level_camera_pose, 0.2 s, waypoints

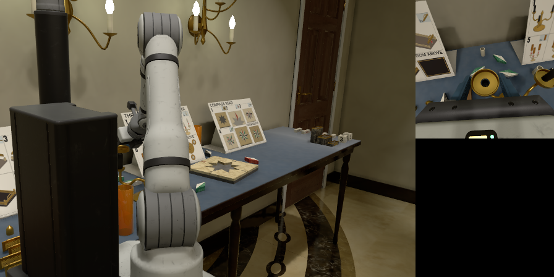R -294 346 1278, -54 62 57, 72 -1 69, 59. Base. Camera 1333, 1 23 97, 100 -4 0
R427587569446562557572499569059 B500500500

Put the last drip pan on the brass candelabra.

R426588570446561558572498569054
